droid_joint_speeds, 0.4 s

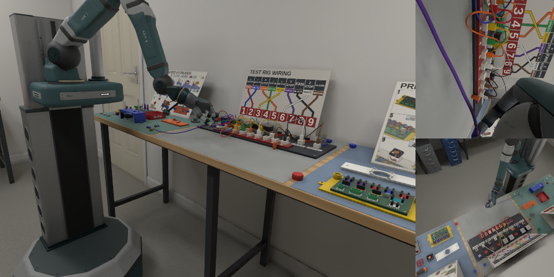R joints -35 41 122 -46 -67, 553 319 97, 81 -10 -57, 13 99 0, 0, tips 15 36 124, 16 59 126, 6 44 66. Torso joints 641. Base. Camera 1165 -339 297, -67 69 -27, 71 70 3

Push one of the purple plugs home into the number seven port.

[0.00, -0.14, 0.03, 0.11, 0.00, 1.00, 0.000, 0.000, 0.000, 0.000, 0.000, 0.000, 0.000, 0.000, 0.000, 0.000, 0.000, 0.000, 0.000]
